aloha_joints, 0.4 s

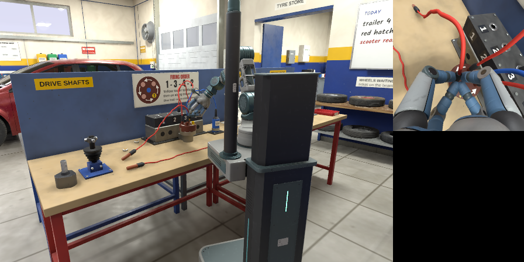R joints 26 -29 19 114 -40 23 70, 602 156 191, 21 61 -76, 77 -58 -25, 8, tips 0 -19 155, 18 0 155, 0 8 151, -8 0 151. Torso joints 581. Base. Camera -919 536 500, 93 -25 -26, -27 -96 -1
[0.445, -0.505, 0.332, 1.992, -0.702, 0.399, 1.213, 0.05, 0.000, -0.019, 0.155, 0.018, 0.000, 0.155, 0.000, 0.008, 0.151, -0.008, 0.000, 0.151, 0.581, 0.000, 0.000, 0.000]

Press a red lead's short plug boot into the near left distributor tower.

[0.449, -0.472, 0.423, 1.958, -0.791, 0.328, 1.238, 0.00, 0.000, 0.011, 0.133, -0.026, 0.000, 0.116, 0.000, -0.025, 0.119, 0.026, 0.000, 0.119, 0.581, 0.000, 0.000, 0.000]
